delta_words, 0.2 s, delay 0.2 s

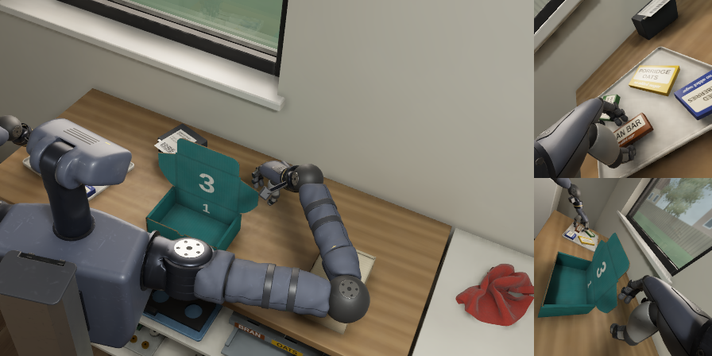R 88 1153 1121, -11 98 18, -51 -21 83, 45, tips 15 17 124, 24 77 125, 6 77 125, -10 40 66, -21 39 59. L -565 1360 1402, 0 100 0, -59 0 -81, 44, tips 15 -17 124, 24 -77 126, 6 -76 125, -10 -40 66, -21 -40 59. Base. Camera 2160, 6 70 71, 100 -8 0

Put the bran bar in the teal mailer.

R open 1t500500500m500500500r500500500l501500500 L right 0 close 17t500492501i500510500m500509500r500500500l500500500 B500500500
